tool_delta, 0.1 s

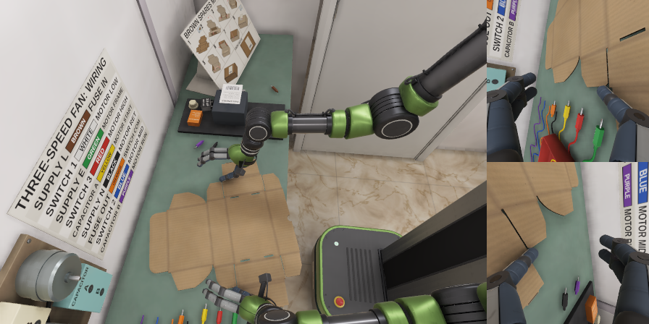R -127 788 458, -84 53 -13, -55 -82 14, 90, tips 0 -53 145, 12 54 147, -12 54 147. L -77 790 99, -73 51 44, 59 81 4, 90, tips 0 53 145, 12 -54 147, -12 -54 147. Base. Camera 1706, -3 85 53, 100 4 0

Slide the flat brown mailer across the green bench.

R489477466501506502506t500494500i500500500m500500500 L511510497500502499511t500511498i500500499m500500499 B500500500
